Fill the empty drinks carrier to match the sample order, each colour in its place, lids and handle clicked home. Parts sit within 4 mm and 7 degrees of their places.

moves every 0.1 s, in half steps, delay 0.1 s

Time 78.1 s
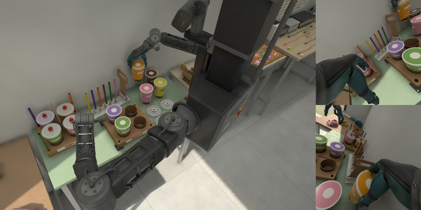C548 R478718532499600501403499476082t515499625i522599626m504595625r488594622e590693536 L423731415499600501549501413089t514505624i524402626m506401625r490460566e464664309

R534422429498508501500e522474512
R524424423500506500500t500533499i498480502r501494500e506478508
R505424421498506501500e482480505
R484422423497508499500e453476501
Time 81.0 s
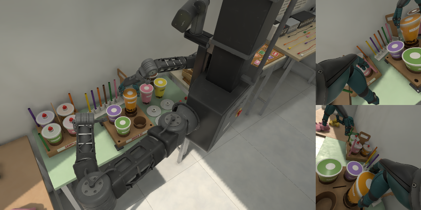C548 R470731478497600498400497501082t515498625i521597627m504594626r487592622e574702526 L424731415499600501549501413089t514505624i524402626m506401625r490460566e464664309

R500526496509500500500
R502540495
R501546497
R499552503
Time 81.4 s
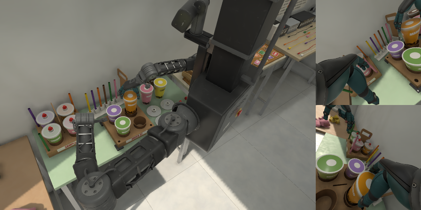C548 R470737477497600501400497501082t515498625i521597627m504594626r487592622e573704525 L424731415499600501549501413089t514505624i524402626m506401625r490460566e464664309

R499552503
R498544501
R500534500
R500516500
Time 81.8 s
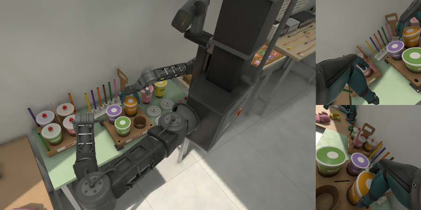C548 R469748478497600501400497501082t515498625i521597627m504594626r487592622e576708523 L424731415499600501549501413089t514505624i524402626m506401625r490460566e464664309

R500504500
hold
R498496501502500499500
hold
